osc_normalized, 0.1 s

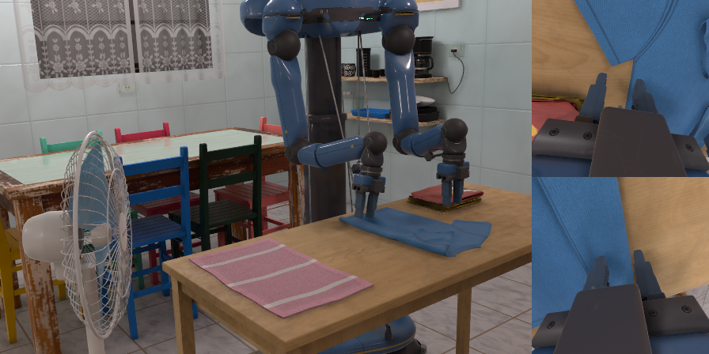R 414 -74 827, 6 -19 -98, 29 -94 20, 37. L 465 202 852, 0 0 -100, 26 -96 0, 37. Base. Camera 1998 -805 1348, -94 25 -22, 26 96 -4

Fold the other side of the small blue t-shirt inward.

[-0.050, -0.011, -0.026, -0.027, -0.002, 0.019, 0.22, 0.051, 0.046, -0.009, -0.006, 0.006, 0.083, 0.21, 0.000, 0.000, 0.000]
